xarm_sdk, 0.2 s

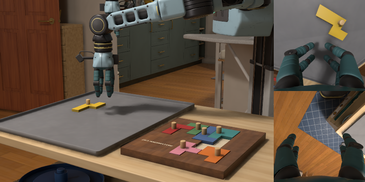R 517 -212 1029, 1 -1 -100, 0 100 -1, 112, tips 19 -66 131, 19 66 131, -19 66 131, -19 -66 131. L 570 245 875, 0 0 -100, -19 -98 0, 24, tips 19 20 131, 19 -20 131, -19 -20 131, -19 19 131. Base. Camera 609 1587 1188, -11 -97 -23, -99 11 -1
right.set_servo_cartesian([516.8, -212.1, 1028.9, -179.3, 0.5, -180.0])
right.set_gripper_position(850)
right.move_thumb(18.6, -65.9, 131.1)
right.move_index(18.6, 65.7, 131.2)
right.move_middle(-18.6, 65.7, 131.2)
right.move_ring(-18.6, -65.7, 131.2)
left.set_servo_cartesian([570.1, 245.3, 875.1, -180.0, 0.3, -11.0])
left.set_gripper_position(186)
left.move_thumb(18.5, 20.5, 131.0)
left.move_index(18.6, -20.1, 131.1)
left.move_middle(-18.6, -19.8, 131.1)
left.move_ring(-18.6, 19.4, 130.7)
base.move(0.0, 0.0, 0.0)

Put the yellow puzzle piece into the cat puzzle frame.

right.set_servo_cartesian([516.5, -211.9, 1029.0, -179.3, 0.5, -180.0])
left.set_servo_cartesian([594.7, 195.4, 872.7, -180.2, -0.2, -11.2])
left.move_thumb(18.5, 21.1, 130.9)
left.move_index(18.6, -20.3, 131.1)
left.move_middle(-18.6, -19.5, 131.2)
left.move_ring(-18.6, 19.5, 130.6)
base.move(0.1, -0.2, 0.0)
